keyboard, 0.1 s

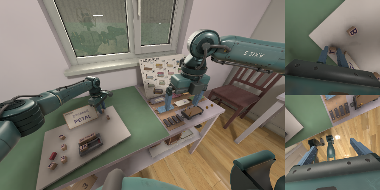R 151 246 275, 0 100 0, 97 0 23, 110. L -272 461 460, 0 100 0, -29 0 -96, 29. Base. Camera 498, 0 59 81, 100 0 0

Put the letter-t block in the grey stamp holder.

L> r1 x29
